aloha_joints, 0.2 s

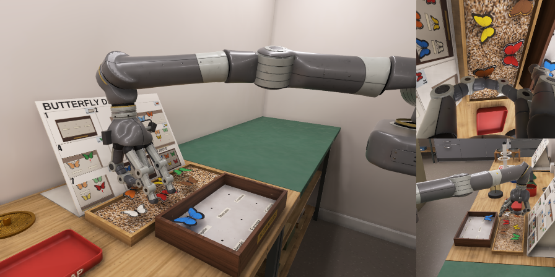R joints -19 85 73 40 147 -107 85, 625 462 865, -14 -1 -99, -99 -8 14, 0, tips 0 -10 158, 30 99 174, 0 7 160, -30 98 174. Torso joints 765. Base. Camera 132 819 1156, 57 -78 -26, -80 -60 5
[-0.324, 1.481, 1.272, 0.690, 2.563, -1.864, 1.490, 0.00, 0.000, -0.010, 0.158, 0.030, 0.099, 0.174, 0.000, 0.007, 0.160, -0.030, 0.098, 0.174, 0.765, 0.000, 0.000, 0.000]

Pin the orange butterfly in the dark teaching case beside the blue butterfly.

[-0.301, 1.449, 1.275, 0.733, 2.578, -1.869, 1.515, 0.00, 0.000, -0.007, 0.156, 0.030, 0.099, 0.174, 0.000, 0.003, 0.158, -0.030, 0.098, 0.175, 0.765, 0.000, 0.000, 0.000]
